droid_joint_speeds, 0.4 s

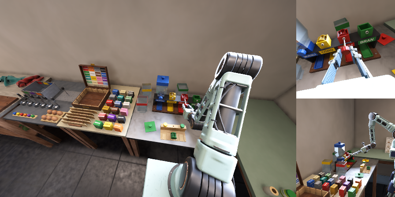R joints 16 53 -2 134 -17 -67 -1, 559 -92 172, 87 1 -49, 0 -100 0, 32. Torso joints 436. Base. Camera -2 147 832, 67 10 -74, 15 -99 0

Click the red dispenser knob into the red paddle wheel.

[-0.03, -0.01, 0.02, -0.06, 0.06, 0.09, 0.01, 0.86, 0.000, 0.000, 0.000, 0.000]
